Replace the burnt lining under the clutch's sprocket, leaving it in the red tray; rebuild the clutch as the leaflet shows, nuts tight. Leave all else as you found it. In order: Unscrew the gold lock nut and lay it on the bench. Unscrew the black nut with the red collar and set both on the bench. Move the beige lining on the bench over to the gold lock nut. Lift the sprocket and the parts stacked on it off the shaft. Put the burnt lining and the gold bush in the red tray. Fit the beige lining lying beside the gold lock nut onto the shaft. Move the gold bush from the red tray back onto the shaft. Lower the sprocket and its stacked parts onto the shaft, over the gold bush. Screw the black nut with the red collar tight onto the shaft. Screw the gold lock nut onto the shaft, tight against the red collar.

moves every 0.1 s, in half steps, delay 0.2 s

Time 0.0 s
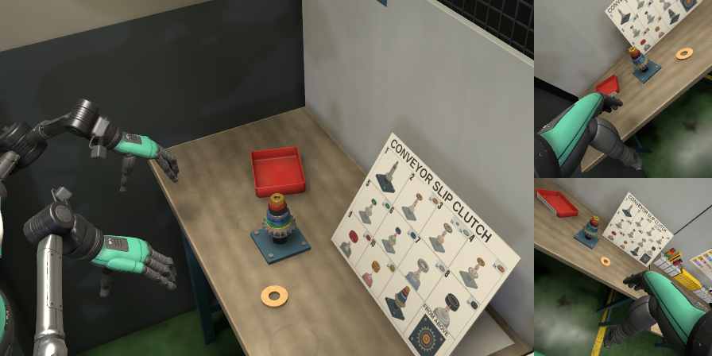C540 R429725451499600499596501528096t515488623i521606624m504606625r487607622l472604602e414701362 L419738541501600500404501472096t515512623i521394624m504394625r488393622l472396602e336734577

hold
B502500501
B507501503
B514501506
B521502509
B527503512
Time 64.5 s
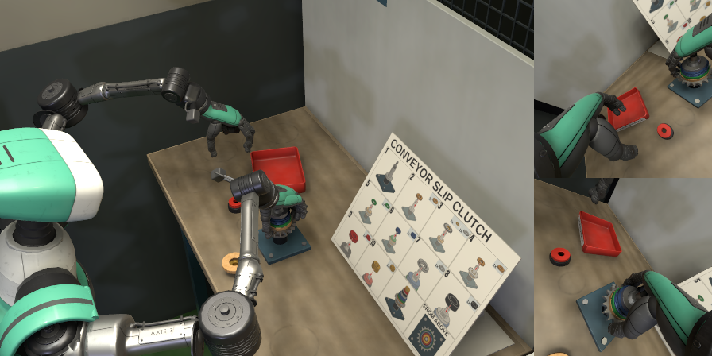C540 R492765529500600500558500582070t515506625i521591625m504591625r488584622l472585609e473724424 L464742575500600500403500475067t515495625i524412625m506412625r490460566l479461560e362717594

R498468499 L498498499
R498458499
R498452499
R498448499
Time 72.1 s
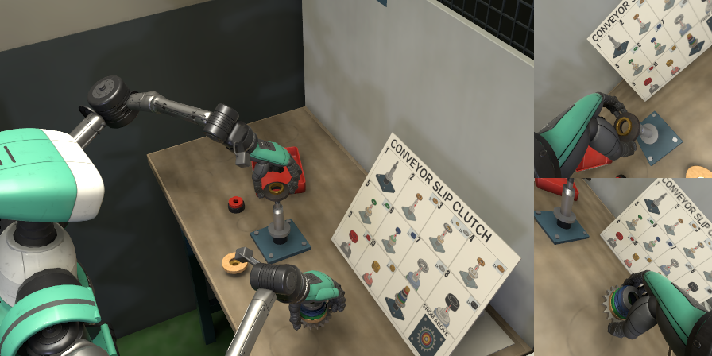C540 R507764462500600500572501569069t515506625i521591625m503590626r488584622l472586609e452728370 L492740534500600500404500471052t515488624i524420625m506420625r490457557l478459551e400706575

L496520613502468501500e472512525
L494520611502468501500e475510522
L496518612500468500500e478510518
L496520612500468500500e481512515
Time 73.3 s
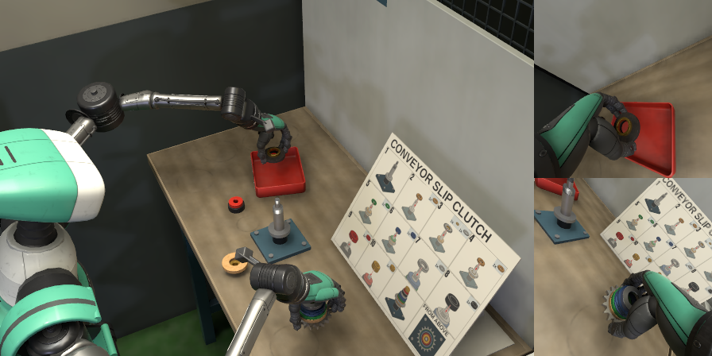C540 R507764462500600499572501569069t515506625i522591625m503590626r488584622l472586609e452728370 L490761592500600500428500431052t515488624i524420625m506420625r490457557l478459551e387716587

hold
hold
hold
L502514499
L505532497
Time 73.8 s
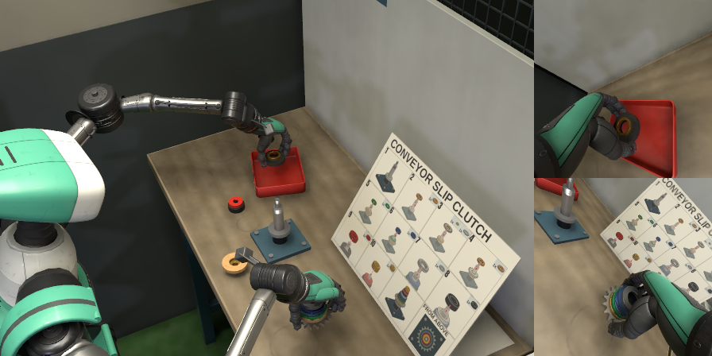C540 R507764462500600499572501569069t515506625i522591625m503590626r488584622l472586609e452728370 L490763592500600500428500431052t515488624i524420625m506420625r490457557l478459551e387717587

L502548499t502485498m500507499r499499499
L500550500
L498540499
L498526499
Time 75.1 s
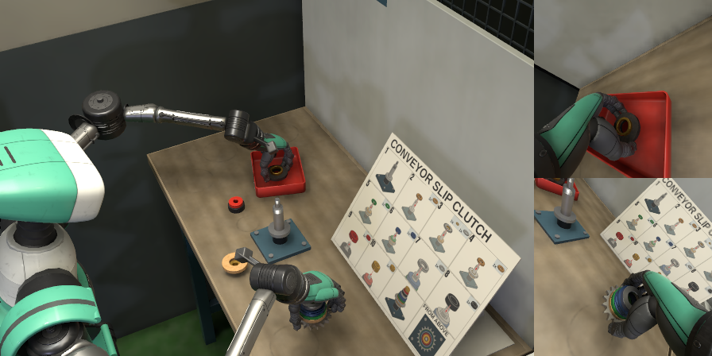C540 R507764462500600499572501569069t515506625i522591625m503590626r488584622l472586609e452728370 L491775592501600501428501431052t515488624i524420625m506421625r489457556l478459551e388722588

L498498499t500485498
hold
hold
hold
hold
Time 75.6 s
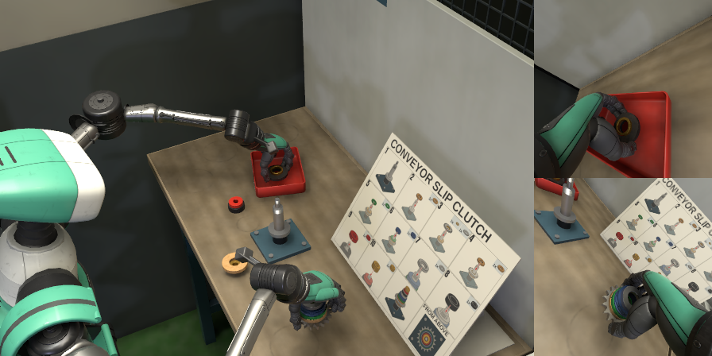C540 R508764462500600499572501569069t515506625i522591625m503590626r488584622l472586609e452728370 L491775592501600501428501431052t515488624i524420625m506421625r489457556l478459551e388722588

L498504499t500492500i500504500m500503500
L498508499499498502500t501500500i500501500m500501500
Lt500501500i500499500m500499500
L498508499499498502500t500501500i500498500m500498500
Ri498476498m502487498 L498508501t500501500i500497500m500497500
L498504501499498502500t500502500i500496500m500496500
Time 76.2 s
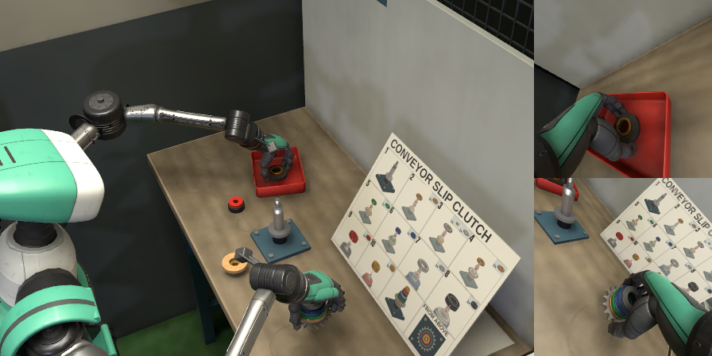C540 R507764462500600499572501569069t515506625i522591625m503590626r488584622l472586609e452728370 L491775592500600501428501430054t515490624i524420625m506420625r489457556l478459551e388722587

L498482501t500508500i500489500m500489500r500502503l501501503
L496456499t500511500i500486500m501486500r500501503
L489428486t500506500i500491500m501491500r500502506l501502506
L475424465i500498500m500498500
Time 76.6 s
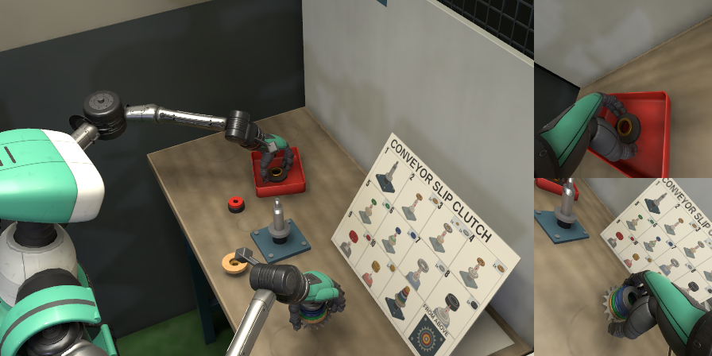C540 R507764462499600499572501569069t515506625i521591625m505590626r488584622l472586609e452728370 L491775592500600501429500430062t515493624i524415625m506415625r489457556l478459551e389722587

L458448437t500499500i500502500l500500503e477472506
L445480417m500502500r500500502l500500502
L439500409r500500502
L437502408
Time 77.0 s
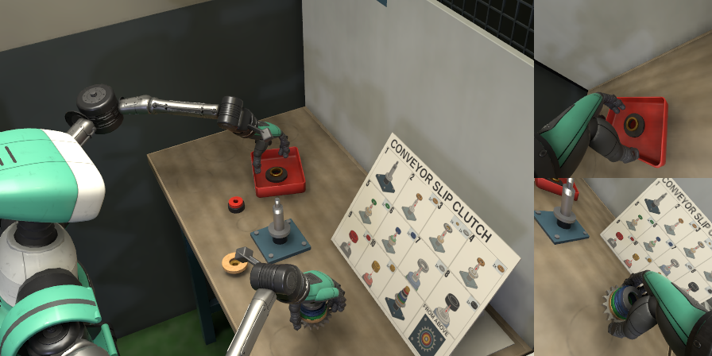C540 R507764462500600499572501569069t515506625i521591625m505590626r488584622l472586609e452728370 L487762585500600501429501430077t515499624i524407625m506407625r490459562l478461557e385717588

L438500407r500500502l501500501
Rt503536494m500487499 L438500407l501500501e491488502
L438500407e501486496
L438502407r500501501e508488494
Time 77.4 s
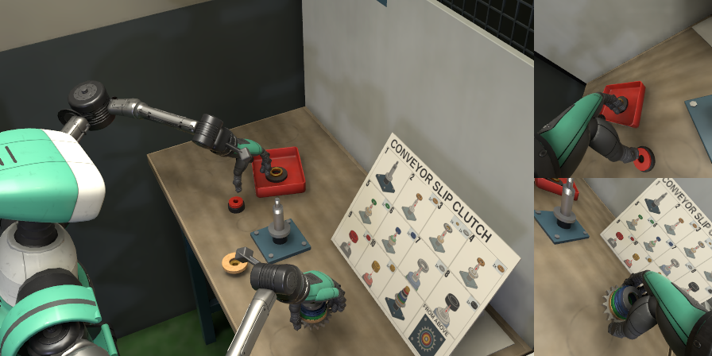C540 R508764462499600499572501569069t515506625i521591625m505590626r488584622l472586609e452728370 L475762567500600501429501430075t515499624i524408625m506408625r490459564l478461559e381716590

L443502404498504501500e515486490
L449502404498512501500
L467502413499522502500
L486500427500532500500
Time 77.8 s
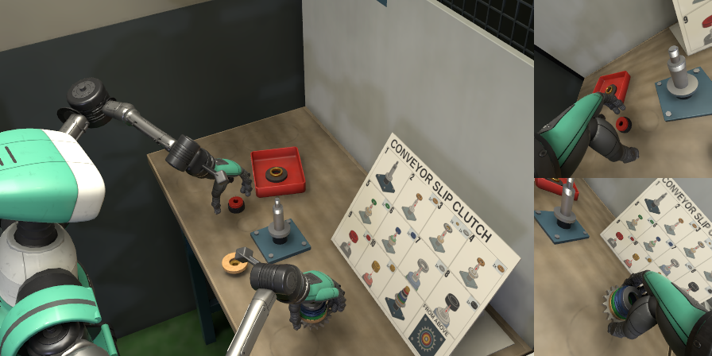C540 R508764462499600499572501569069t515506625i521591625m504590626r488584622l472586609e452728370 L463762548500600501429501430075t515499624i524408625m506408625r490460566l479461559e382714589

L503500442500538500500
L510500453498538499500
L513502458498538501500
L513500458498538499500
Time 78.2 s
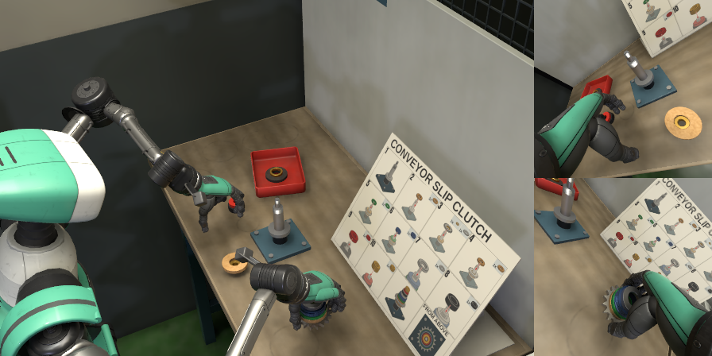C540 R508764462500600499572501569069t515506625i521591625m504590626r488584622l472586609e452728370 L460763532501600501416501446075t515499624i524408625m506408625r490460566l479461559e386713587

L511500457500538500500e510500495
L511500455500538500500e510496495
L514504452498538499500
L515512448498534499500
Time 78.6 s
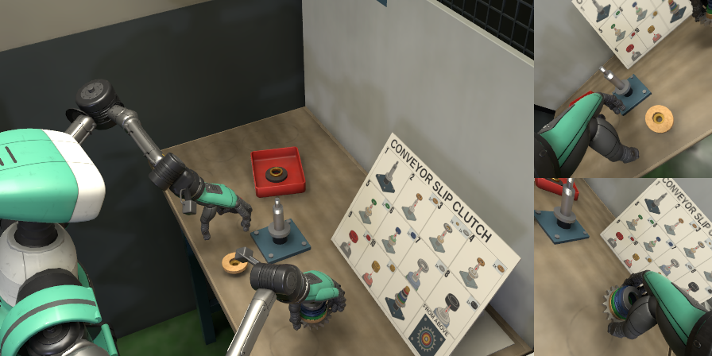C540 R508764462500600499572501569069t515506625i521591625m504590626r488584622l472586609e452728370 L462763524500600501405500470075t515499624i524408625m506408625r490460566l479461559e388713586

L513520448499524498500
L511522455
L506516473
L501506490500500500500
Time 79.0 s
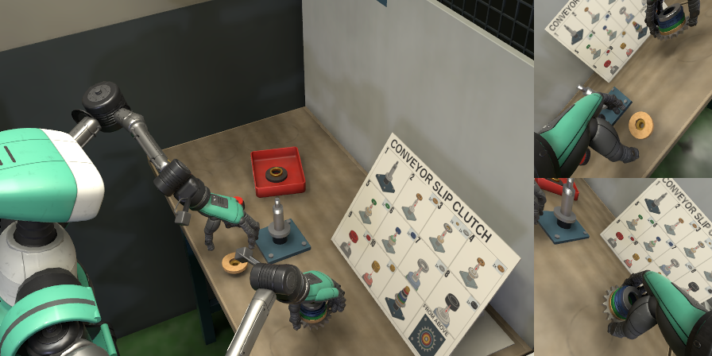C540 R508764462499600499572501569069t516506625i521591625m504590626r488584622l472586609e452728370 L466765514500600501400500492075t515499624i524408625m506408625r490460566l479461559e393714583

hold
Rt501536494
hold
hold
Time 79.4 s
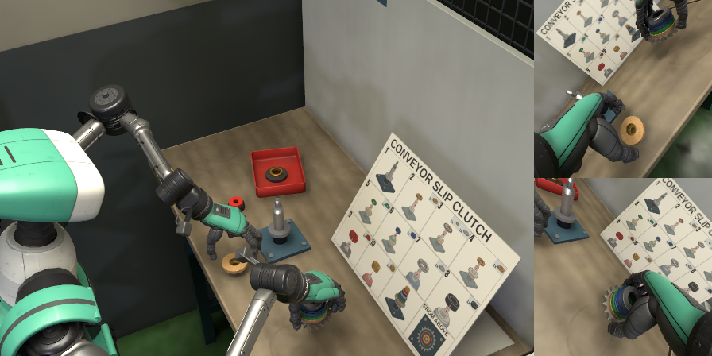C540 R508764462500600499572501569069t516506625i521591625m504590626r488584622l472586609e452728370 L467768510501600501400501494075t515499624i524408625m506408625r490460566l479461559e396715581

L499512502t500494500i500506500m500506500
L498524501t500489500i500512500m500511500
L498532501t500496500i500502500m500502500
L498530501t501491500i500504500m500504500r500499498l500500498e502508501
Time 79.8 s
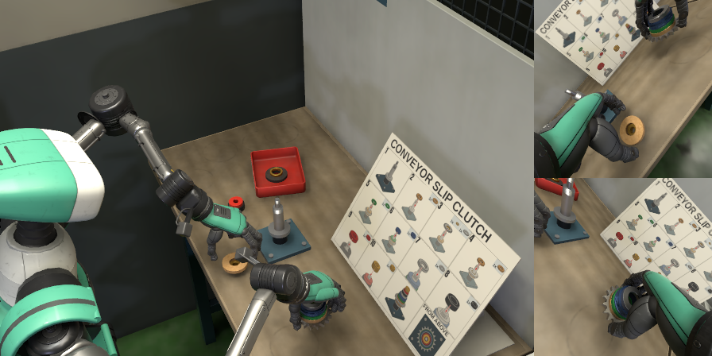C540 R508764462500600499572501569069t515506625i521591625m504590626r488584622l472586609e452728370 L467768510501600501400501494073t515498624i524409625m506409625r490460566l479461559e396716582

L498520501t500498500i500503500m500504500r501500500l500500501
Lt500496500m500505500l500500501
Lt500498500i500501500m500501500r500500501l500500501
L498498499500498500500t501491500i499502500m500501500r500500498l500500498
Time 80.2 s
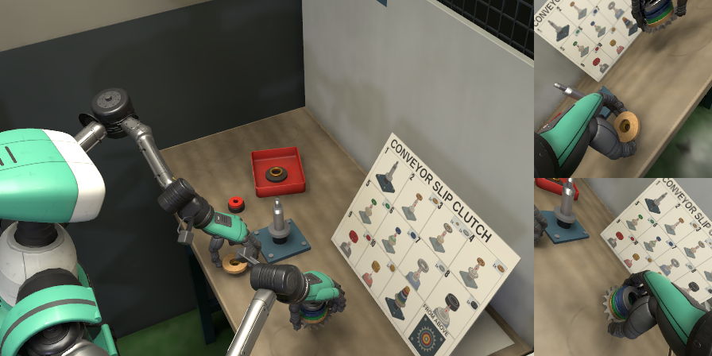C540 R508764462499600499572501569069t515506625i521591625m504590626r488584622l472586609e452728370 L467775511500600500400500494056t515488624i524417625m506417625r490460565l479461559e396718582

Lt501486498i499505499m500504499r500500497l501500497
Li499506500m500505499r500500497
Lt500486498i500509499m500508498r500500497l501499497
L498486501i500510500r500500497
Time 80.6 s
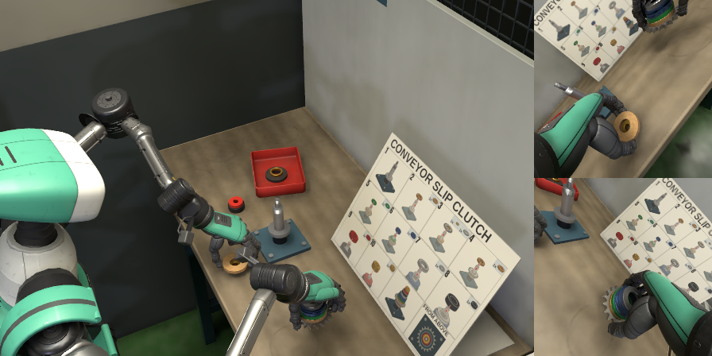C540 R508764462500600499572501569069t515506625i521591625m504590626r488584622l472586609e452728370 L467774511500600500400500493053t516486624i524417625m506418625r490460564l479461558e397718582

L498466501m500508499r500500497l500500498
L500438500r500500497l500500498
L500412500
L500396500t501485498i499508499r500499497l500499498e489454495
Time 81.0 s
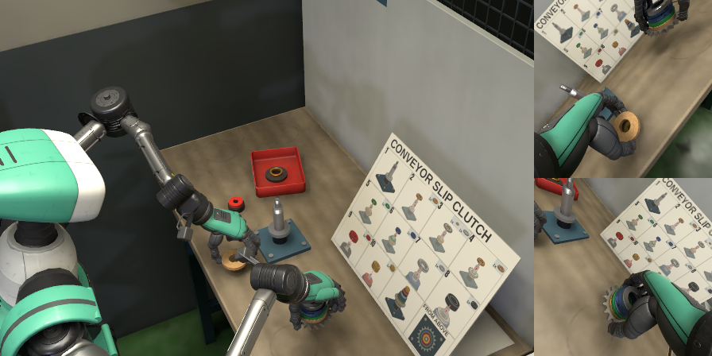C540 R508764462499600499572501569069t515506625i521591625m504590626r488584622l472586609e452728370 L466770511500600500400500493052t515486624i524419626m506419625r491460560l479460555e396717582

L500388500e488452492
L508392507500498500500e493460489
L528400519500496500500r499499499l500499498e498464487
L550430536500492500500
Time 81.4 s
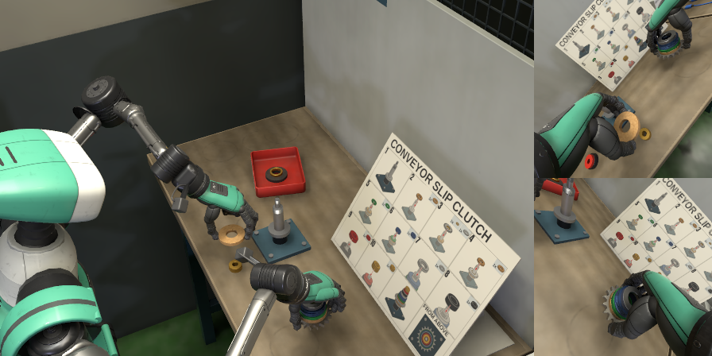C540 R508764462499600499572501569069t515506625i521591625m504590626r488584622l472586609e452728370 L467750511501600500400501493052t515486624i524419625m506419625r491459557l479459552e394709581

L572462553500488500500
L582498562500484500500t502485498r500498499
L584510562500484500500
L574512553500486500500e521506485
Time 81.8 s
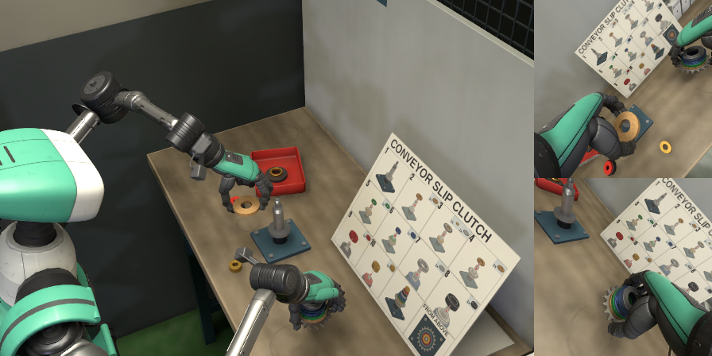C540 R507764462500600499572501569069t515506625i521591625m504590626r488584622l472586609e452728370 L478738519500600500401500486052t515486624i524419625m506419625r490458556l478458551e395704578

L555508539501490498500
L532504524501492498500
hold
L501500502
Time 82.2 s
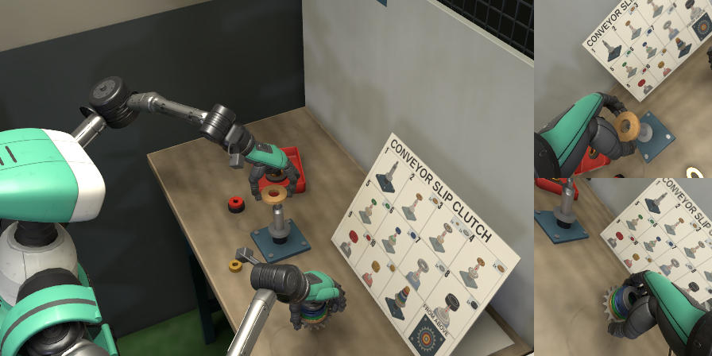C540 R508764462499600499572501569069t515506625i521591625m504590626r488584622l472586609e452728370 L491740528499600500402499478052t516486624i524419625m506419625r490457556l478458551e400706575

L498498499
L498498499501500498500
hold
hold
hold
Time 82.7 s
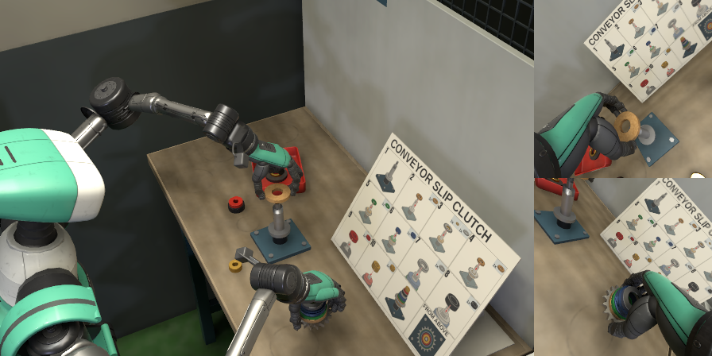C540 R508764462500600499572501569069t515506625i521591625m504590626r488584622l472586609e452728370 L492740530500600500403500476052t516486624i524419625m506419625r490457556l478458551e401706575

L498510501t501477496i498512499m500510498l500500501
L495524503t502471494i498515498m499513497
L495538503m499514497
L496540501t502470494i499516498m500515497
L498536499
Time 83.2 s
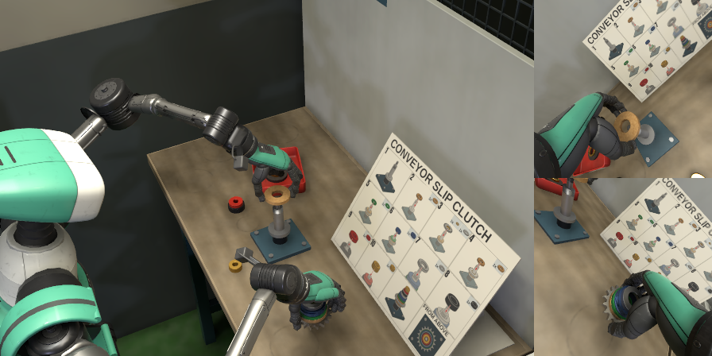C540 R508764462500600499572501569069t515506625i521591625m504590626r488584622l472586609e452728370 L492742530500600500403500476052t516486624i524419625m506419625r490457556l478458551e400707575

L498524499
L498512499
hold
hold
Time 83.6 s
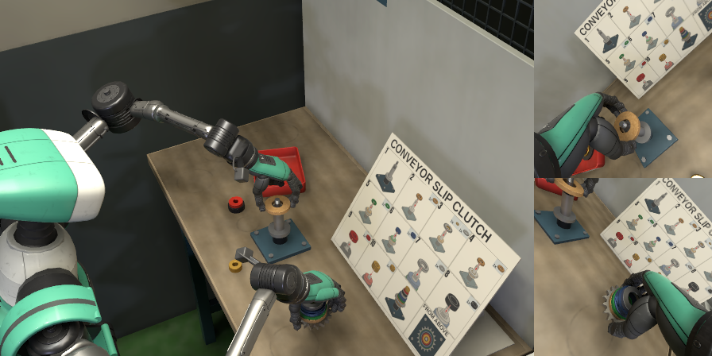C540 R508764462499600499572501569069t515506625i521591625m504590626r488584622l472586609e452728370 L492749530500600500403500476051t516486625i524419625m506420625r490457556l478458551e400711577

hold
L498518499t501474495i498514498m499512497l500500499
L498540499t501477496i498512499m500511498
L498556499t501479497m500510498e501514504
Rt500536494 L498556501t501480497i499511499m500509498
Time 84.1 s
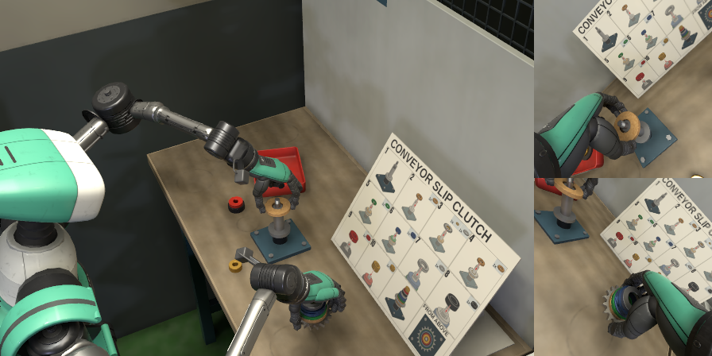C540 R508764462500600499572501569069t515506625i521591625m504590626r488584622l472586609e452728370 L492751530500600500403500476051t516486625i524419625m506420625r490457556l478458551e400711577

L498548499t500481497i499510499
L498538499t500482497m500508498
Rr500495499 L498520499t500483497
Li499509499
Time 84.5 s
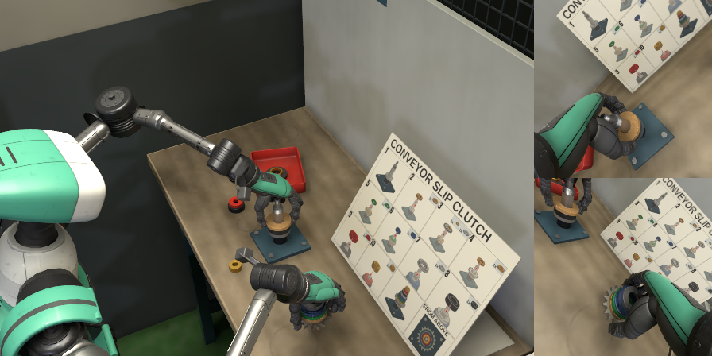C540 R508764462499600499572501569069t514506625i521591625m504591626r488584622l472586609e452728370 L492762530500600500403500476052t516486625i524419626m506419625r490457556l478458550e401715578

Lt501483498
Rt503536493r500498500 L498500501
Lt501484498m500507499
hold
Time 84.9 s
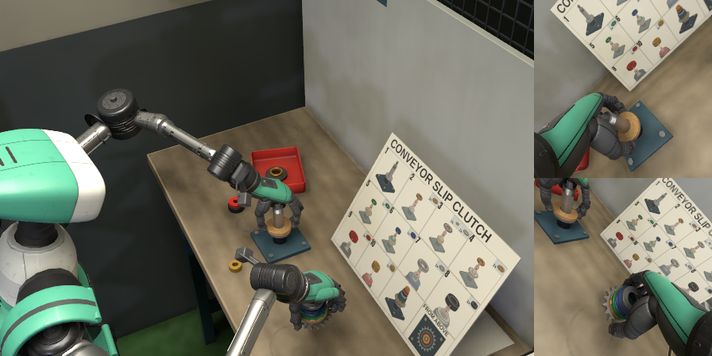C540 R508764462500600499572501569069t513506625i521590625m504590626r487583621l472586609e452728370 L492765530500600500403500476052t515486624i524419626m506419625r490457556l478458550e401716578

Lt500488499i499506499m500505499
Lt500496500i500502500m500502500
L498500499500498500500t500501500i500499500m500499500
Lt500501500i500499500m500499500
L498494501500498500500t500502500i500498500m500498500
